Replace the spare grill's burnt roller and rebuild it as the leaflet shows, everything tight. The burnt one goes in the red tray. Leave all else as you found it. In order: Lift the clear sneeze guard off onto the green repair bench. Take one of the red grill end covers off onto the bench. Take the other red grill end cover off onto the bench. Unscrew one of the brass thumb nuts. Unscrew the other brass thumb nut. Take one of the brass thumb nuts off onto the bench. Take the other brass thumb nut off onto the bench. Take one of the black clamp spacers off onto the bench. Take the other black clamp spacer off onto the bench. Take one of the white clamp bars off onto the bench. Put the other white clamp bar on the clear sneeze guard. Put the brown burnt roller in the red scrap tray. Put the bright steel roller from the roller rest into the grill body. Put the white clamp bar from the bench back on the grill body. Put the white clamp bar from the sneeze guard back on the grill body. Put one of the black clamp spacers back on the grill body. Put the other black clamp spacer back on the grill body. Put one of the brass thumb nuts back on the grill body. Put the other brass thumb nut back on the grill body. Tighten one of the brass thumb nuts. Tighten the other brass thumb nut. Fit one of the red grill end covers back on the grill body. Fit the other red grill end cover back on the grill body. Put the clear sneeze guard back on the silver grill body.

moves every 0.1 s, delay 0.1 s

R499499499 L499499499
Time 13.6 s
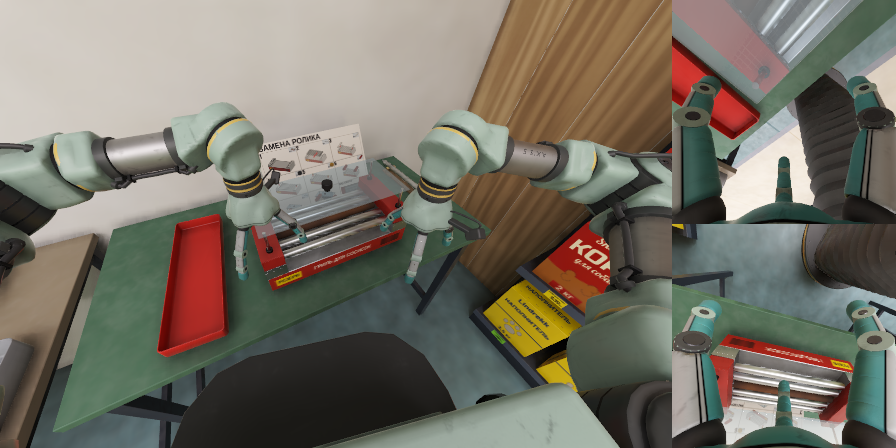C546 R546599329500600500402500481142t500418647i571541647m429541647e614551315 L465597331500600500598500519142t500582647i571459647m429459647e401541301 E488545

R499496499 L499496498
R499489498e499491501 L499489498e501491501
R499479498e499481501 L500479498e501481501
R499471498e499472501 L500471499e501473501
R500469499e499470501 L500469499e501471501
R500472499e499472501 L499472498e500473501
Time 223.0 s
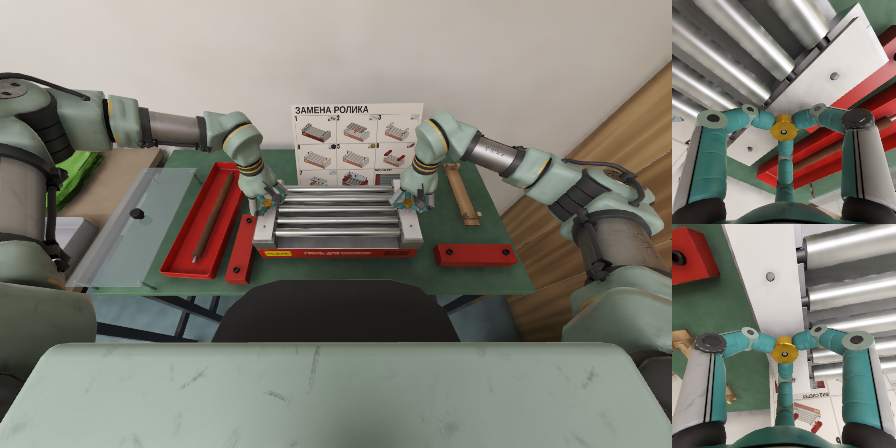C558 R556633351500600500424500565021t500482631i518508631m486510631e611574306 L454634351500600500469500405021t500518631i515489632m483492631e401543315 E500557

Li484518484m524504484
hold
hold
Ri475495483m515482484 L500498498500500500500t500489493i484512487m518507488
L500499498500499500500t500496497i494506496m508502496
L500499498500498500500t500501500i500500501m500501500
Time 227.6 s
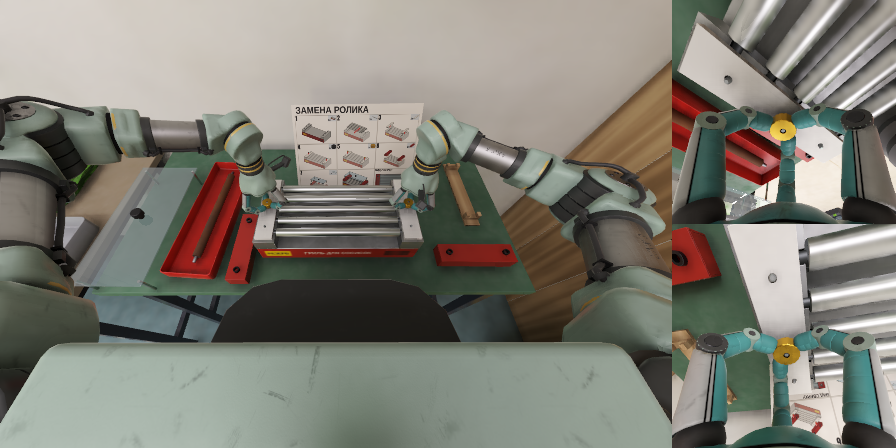C558 R557634351500600500424500565020t500484631i518510632m484505631e611575306 L454633351500600500595500468021t500518631i514487631m483496631e398550314 E500557

L500498499500522500500i485521483m525501483
L500498499501535500500
L501498499501543500500i486522483m525500484
R500499499t500508495m523500486 L500498499500492500500
Li487525483m523498485
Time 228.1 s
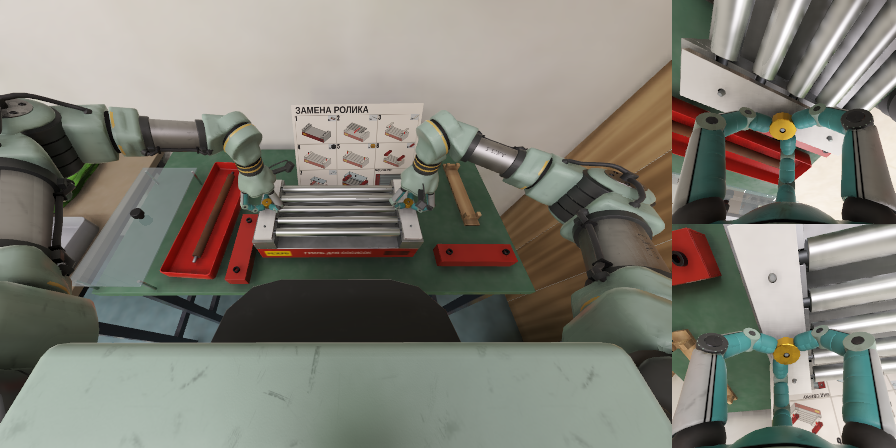C558 R557633351500600500424500565020t500483631i518510632m484505631e611575306 L453634351500600500580500441020t500518631i513485631m484496631e399549314 E500557

hold
hold
hold
L502498501500514500500i484524482m521499485
L502498501500528500500
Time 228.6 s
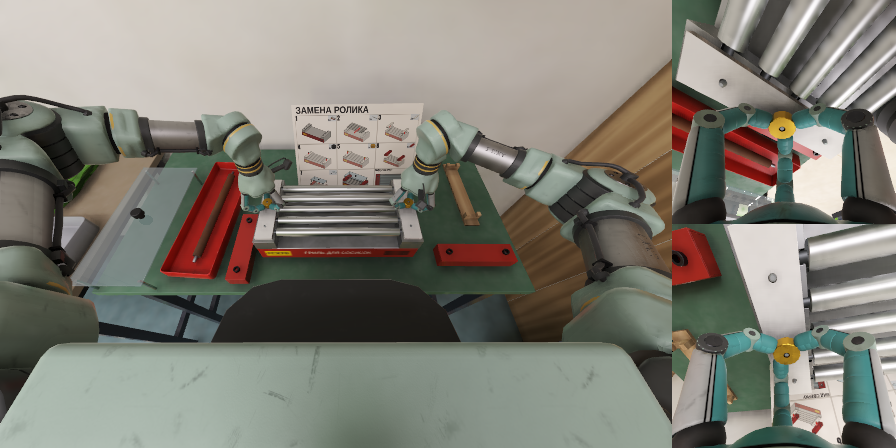C558 R557634352500600500424500565020t500483631i518510632m484505631e611575307 L453634351500600500590499457020t500518631i517488632m486494631e398550314 E500557

Rm524501486 L502498501500539500500
L500499499500500500500
hold
R500499499 Li485525481m521498486
Rt500507495i476489480
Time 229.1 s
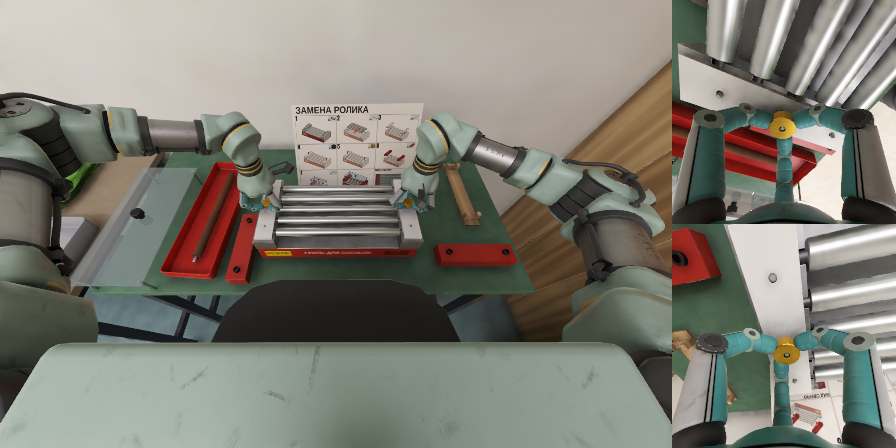C558 R557634351500600500424500565020t500484631i519510632m484505631e611575306 L453634351501600500583499444020t500518631i518489632m487493631e398549314 E500557

hold
L500499499500500500500
Lm518500487
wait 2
Rt500507496
L500499499500500500500t500486491m517500488
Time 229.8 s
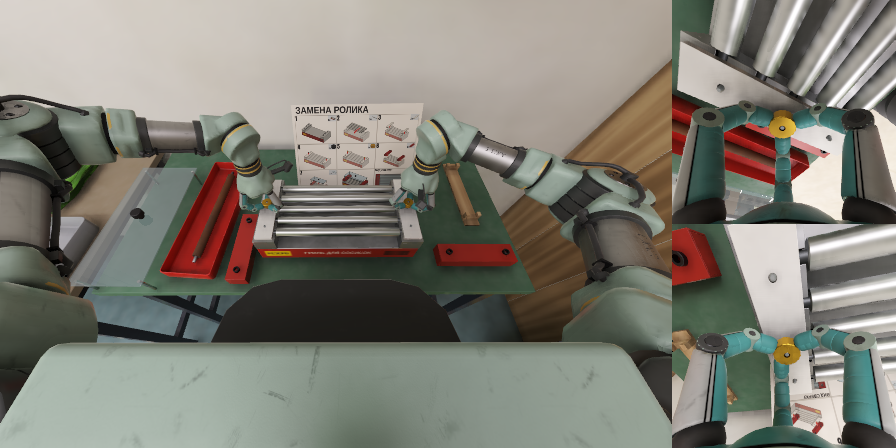C558 R557634351500600500424500565020t500484631i519510631m484506631e611575306 L453634351501600500585499448020t500518631i519490632m488492630e398550314 E500557

hold
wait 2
Rt500505498i482493489m516499491 Lt500490494i486515488m510503493
Rt500501499i495498498m504500498 Lt500498499i496504498m503500499
Rt500499500i500500501m500501500 Lt500501500i500500501m499499500
Rt500498500i501501500m499501500 Lt500502500i502500500m498498500
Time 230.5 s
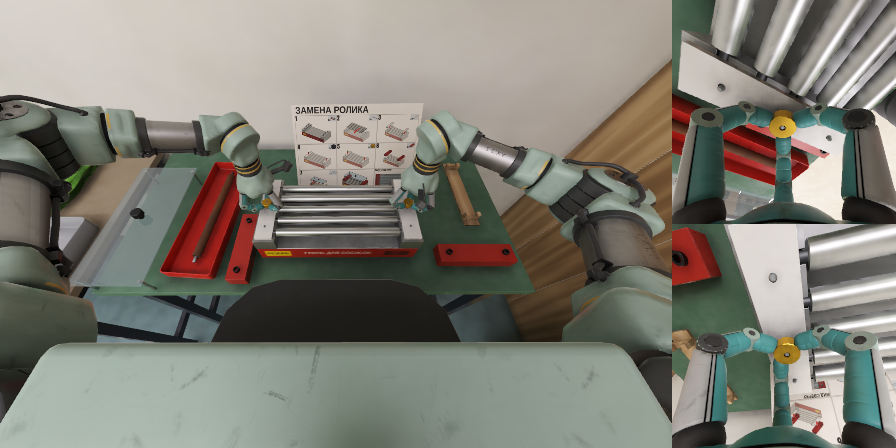C558 R557633351500600500424500565022t500483631i520510632m483505632e611575306 L453633351501600500586499448022t500520632i519489632m487492631e397550314 E500557

Rt500497500i502501500m498502500 Lt500503500i503500500m498498500
Rt500494500i504502499m495504500 Lt500505500i504499500m495496500
Rt500491501i506504500m492508501 Lt500508501i506497500m490494501
Rt500493501m494507501 Lt500505501i503497500m492496501
Ri501502501m497504501 Li501499500m494498501
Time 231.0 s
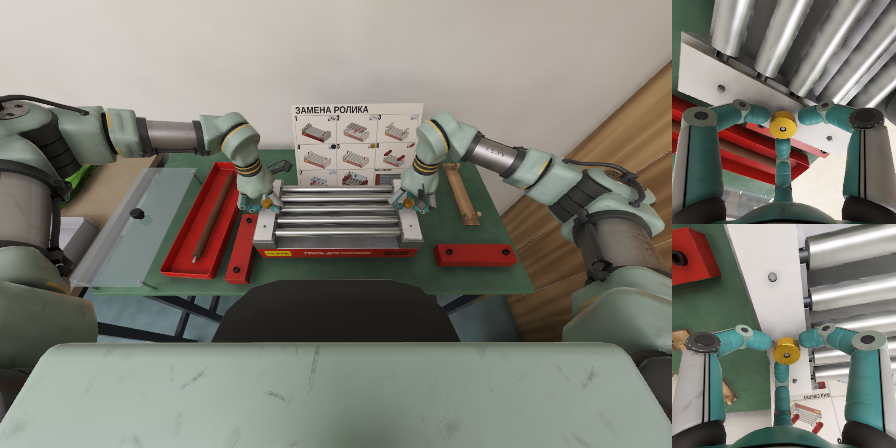C558 R557634351500600500424500565036t500475632i525513632m477511632e611575306 L453634351501600500585499448037t500527632i525487633m480487632e398550313 E500557

Rm500502500
hold
hold
hold
Ri499500500
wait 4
L500499499500501500500
hold
L500500499500501501500
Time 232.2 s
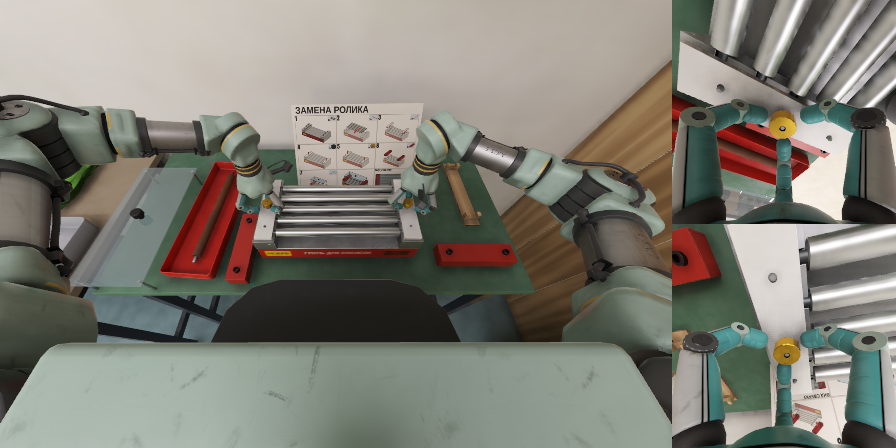C558 R557634351500600500424500565040t500472632i524514633m476514633e611575306 L453634351501600500585499448040t500528633i525486633m476486632e397550314 E500557

hold
hold
hold
R500489499 L501489499
R500480499 L502479499
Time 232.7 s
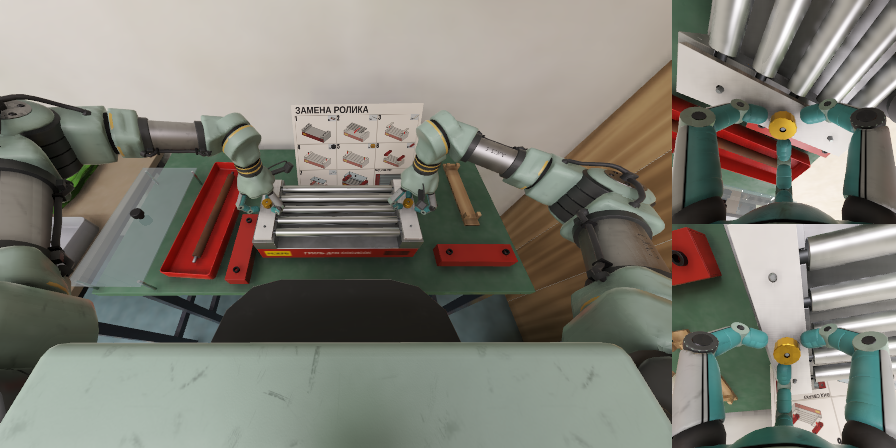C558 R557634351500600500424500565040t500472632i524514633m476514633e611575306 L453634351500600500585500447040t500528633i525486633m476486632e398550314 E500557

R500470499 L502469499
R500467498 L501466498
R500470498 L500469499
R500477499 L500476499
R500487499 L500486499
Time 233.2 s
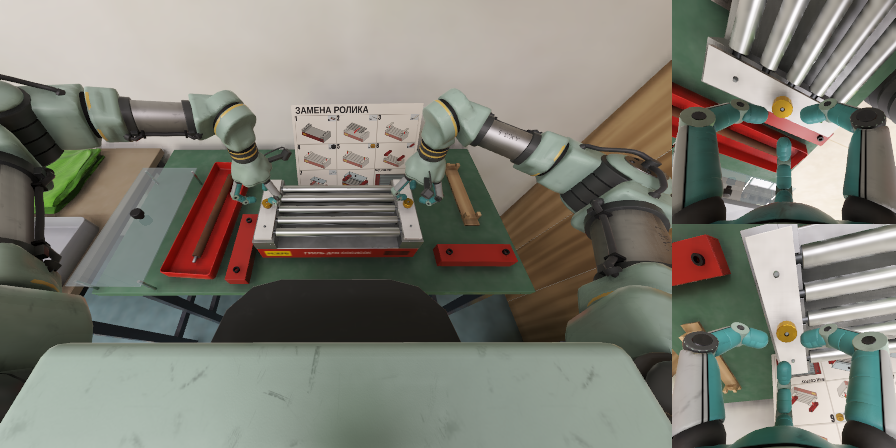C558 R557622351500600500424500565040t500472632i524514633m476514633e612569307 L453622351500600500585500447040t500528633i525486633m476486632e397543313 E500557

L500493499
hold
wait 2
Lt500502502i501499502m498499503
Lt500513510i511493510m488493511
Lt500529515i528483516m471483516
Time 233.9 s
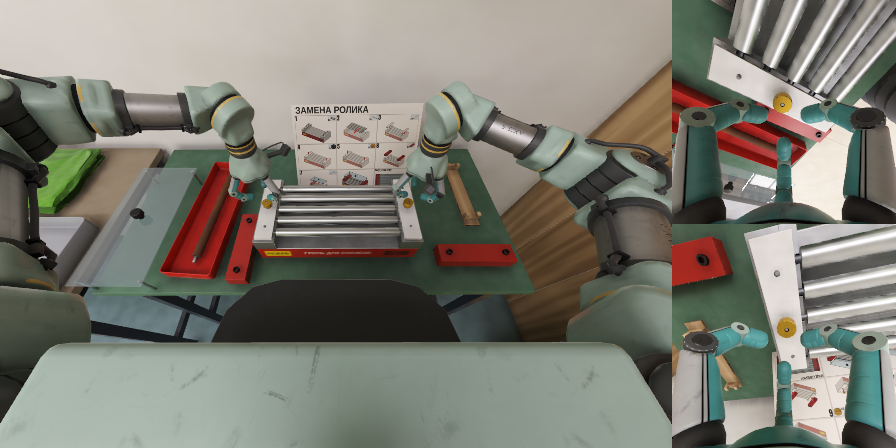C558 R557620351500600500424500565040t500472632i524514633m476514633e612567308 L453620351500600500585500447043t500529634i525486634m475485634e397541313 E500557

Lt500541512i538478512m462478512
Lt500539504i534480504m466480504
Lt500526499i521488498m479488498
hold
hold
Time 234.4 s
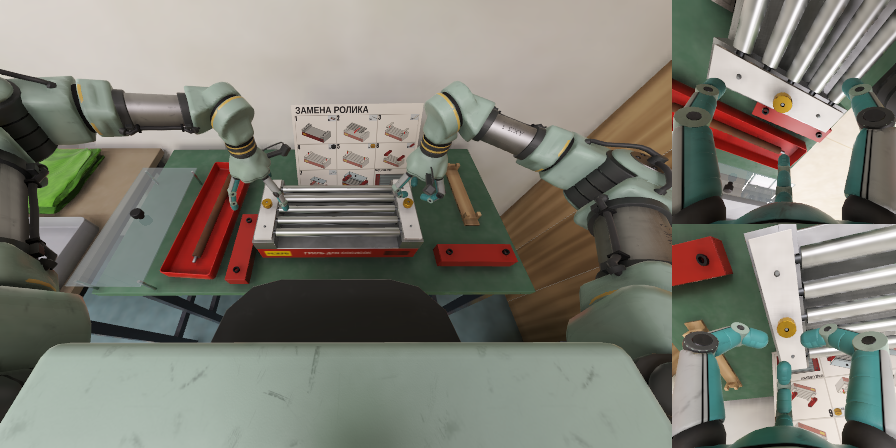C558 R557620351500600500424500565040t500472632i524514633m476514633e612567308 L453620351500600500585500447142t500580647i569460647m431460647e397541313 E500557

hold
Rt500498502i502501502m498501502
Rt500487510i512506510m488507510
Rt500469516i529516516m471517516
Rt500456512i538522512m462522512
Rt500464505i534520504m466519504
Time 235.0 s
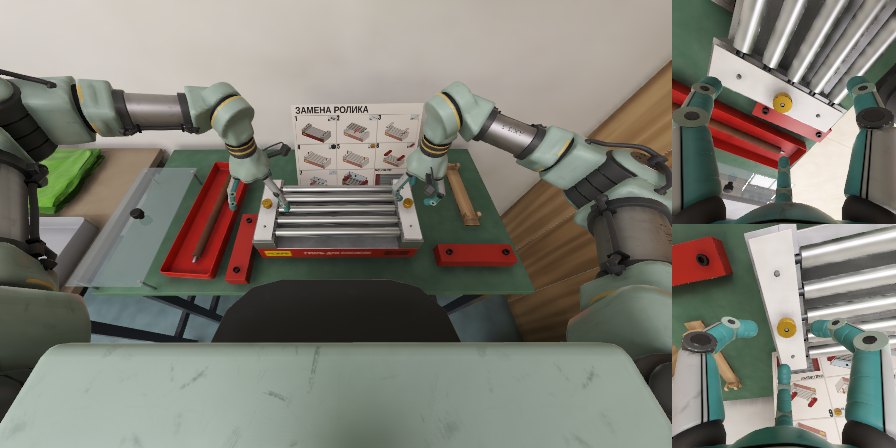C558 R557620351500600500424500565082t500451646i543525647m457525646e612567308 L453620351500600500585500447142t500582647i570459647m430459647e397541313 E500557

Rt500476498i521512498m479512498
Rt500489498
hold
Rt500498500
R500497498500498500500t500507500i496498500m505497500 L499498498t500495500i496503500m504503500
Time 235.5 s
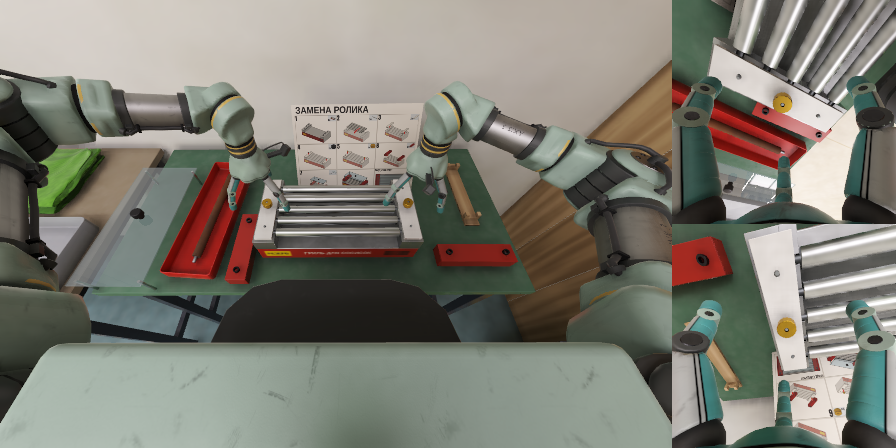C558 R557620351500600500424500565142t500418647i570541647m430541647e612567308 L453620351500600500585500447142t500582647i570459647m430459647e397541313 E500557

R502494496500491500500t500514500i490494500m511494500 L499495497500501500500t500488500i490506500m510506500
R506492494500480500500t500512500i490494500m510494500 L497493495500503500500t500489500i490506500m510506500
R511493490500465500500t500508499i491495499m510494499 L494493489500508500500t500491500i490505500m509505500
R515495487500452500500t500505500i491495500m510494500 L491495481500513500500t500494500i490505500m509505500
R517498484500444500500t500504500i490494500m510494500 L488497474500518500500t500495500i490506500m510505500
